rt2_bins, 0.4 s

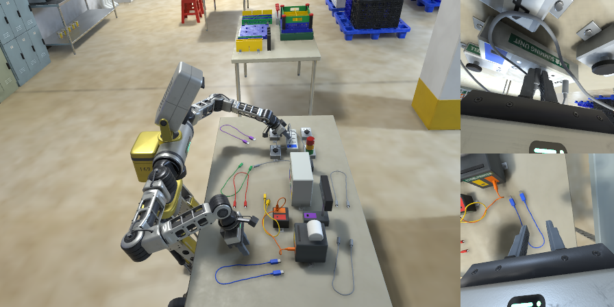R 371 -442 238, 34 0 -94, 1 -100 0, 34. L 570 480 65, 59 21 -78, -35 94 -1, 13. Base. Camera 442 -1187 1208, -10 79 -60, 99 8 -7

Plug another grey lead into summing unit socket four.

0 128 128 128 128 128 128 177 130 128 142 128 127 128 191 128 128 128
